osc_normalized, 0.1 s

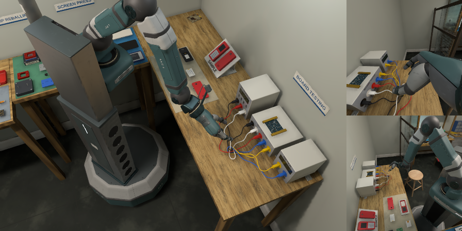R 113 -584 954, 54 -51 -67, -68 -73 0, 41, tips 15 8 124, 15 85 125, 6 44 74. Base. Camera -466 -771 1908, 44 35 -83, 59 -81 -2

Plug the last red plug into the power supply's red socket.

done
